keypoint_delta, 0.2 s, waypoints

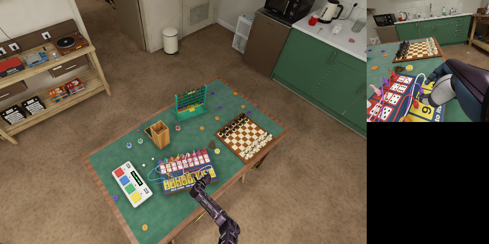R 135 1327 537, -19 69 70, 97 0 26, 12, tips 13 22 104, 13 57 105, 6 37 62, -8 34 56, -18 33 50. Base. Camera 1472, 0 81 59, 100 0 0

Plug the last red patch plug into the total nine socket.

R499431499473499494531497510t500478500i500522500m500500499r500500500l500501499 B500501500
